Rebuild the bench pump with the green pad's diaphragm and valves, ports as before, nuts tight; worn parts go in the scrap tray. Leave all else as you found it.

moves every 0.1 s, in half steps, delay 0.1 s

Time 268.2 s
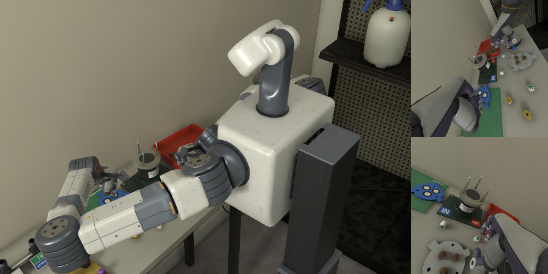C537 R481783570492600494439500579020t516521607i517568608m506544573r490541566l479539559e552723617 L427768530501600504478504403000t521456580i517453624m506456574r490460566l478461559e423705425

R486520434507498489500i500498500m500500501e429530450 L547526518510534497500
R493528461503500495500t501506498i501493497m500500498r500501498l501500498e462522467 L550528518513534494500
R497528484502500499500t500501499i500498499m500500501r500501500l500499500e487516482 L554530520515532490500
R499518498t500500501i499503501m500500501 L552530521517530489500
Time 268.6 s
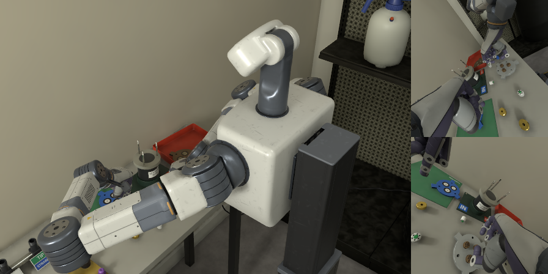C537 R478786555500600500438500578013t517526606i518565607m506543573r490540566l479540559e536730607 L437774534506599511454513412000t521456580i517453624m506456574r490460566l478461559e422710429

Ri499505502 L554530520521528488500
L552530518523524483500
L551532517523520481500
L551532517524514479500
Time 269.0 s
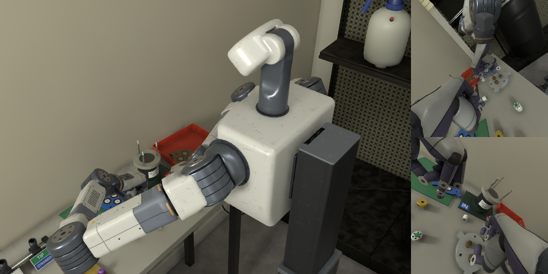C537 R478789555500600500438500578015t517526607i517568608m506543574r490541566l478539559e536731606 L449780539520595523439530426000t521456580i517453624m506456574r490460566l478461559e425720433

R500500500 L550532518526510478500
L547530518526508475500
L544528521525506476500
L545528528520504480500e533554524
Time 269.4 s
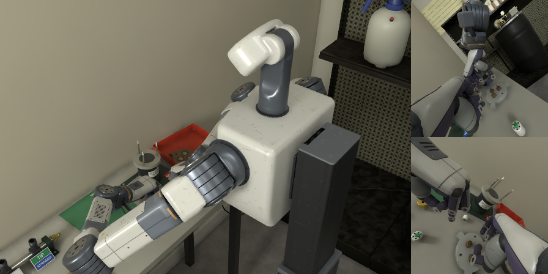C537 R478788555500600500438500578015t517526607i517568608m506543574r490541566l478539559e536731606 L461787543538585537441553440000t521456580i517453624m506456574r490460566l478461559e432734436

L544526533514502486500
L534520531508500494500
L524512525
L512504514
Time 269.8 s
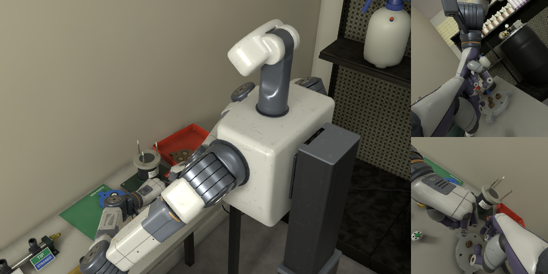C537 R478789555500600500438500578015t517526607i517568608m506543574r490541566l478539559e536731606 L470792550547575546446566447000t521456580i517453624m506456574r490460566l478461559e438744442

hold
hold
hold
hold
hold
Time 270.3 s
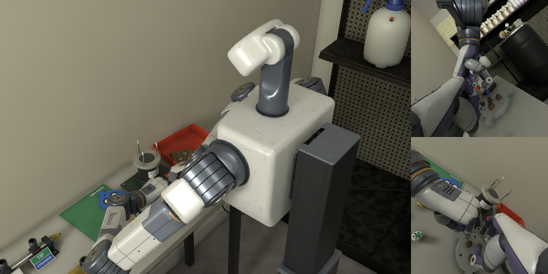C537 R478789555500600500438500578015t517526607i517568608m506543574r490541566l478539559e536731606 L471792552547576546446566447000t521456580i517453624m506456574r490460566l478461559e438745443

hold
R498520501500498500500 L497514500500498500500
R496540501 L497528500
R498550501500498500500 L499528498500498500500
R500550500e504514492 L500520500
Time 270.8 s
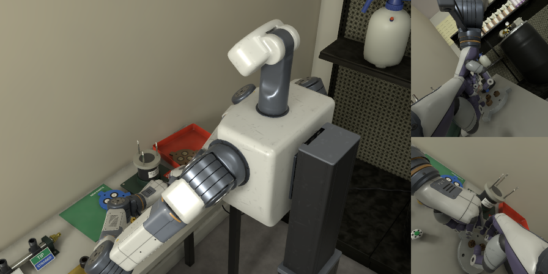C537 R477794555500600500437500578015t517526607i517568608m506543574r490541566l478539559e537732605 L471796552546576546447566447000t521456580i517453624m506456574r490460566l478461559e440747443

R500540500 L500512500
R500528500
R500516500
hold
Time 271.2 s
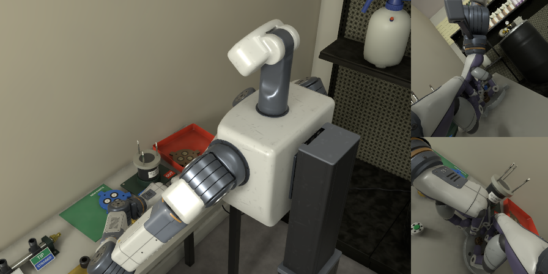C537 R477802555500600500437500577015t517526607i517568608m506543574r490541566l478539559e538735604 L471798551546575547447566446000t521456580i517453624m506456574r490460566l478461559e441748444

hold
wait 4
Rt501505500i501495500 L500504500
L499510498
Ri500495500 L499510498
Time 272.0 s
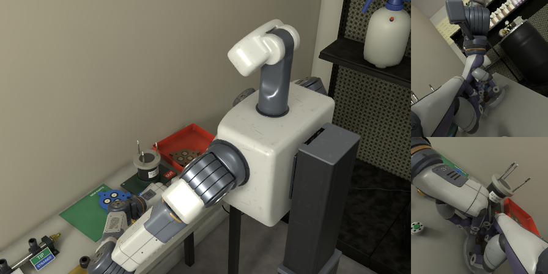C537 R477802555500600500437500577011t518528607i518566608m506543574r490541566l478539559e538735604 L471798551546576547447566447000t521456580i517453624m506456574r490460566l478461559e441748444

Ri501495500 L499508498
Rt499497500i500495500 L499506498
R500500500i500495500
Rt500507496i501492495m500500499r500500499l501501499 Li500501500
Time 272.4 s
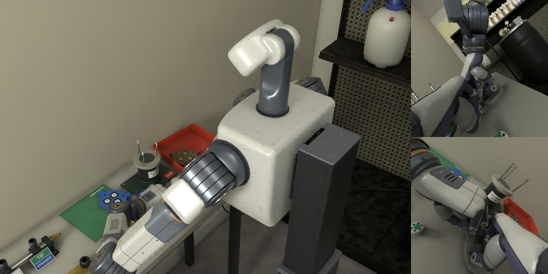C537 R477802555500600500437500577008t518529607i518561608m506543574r490541566l478539559e538735604 L470799551546575547447566447000t521456580i517451625m506456574r490460566l478461559e442749444

Rt502518492i503485490m500500497r500500497l501501498
Rt503524487i505480485m500500497l501500497
Rm500500497r500500497l501500497
Rt502524486i503477484m500500497r500500497 L500506500i500501500
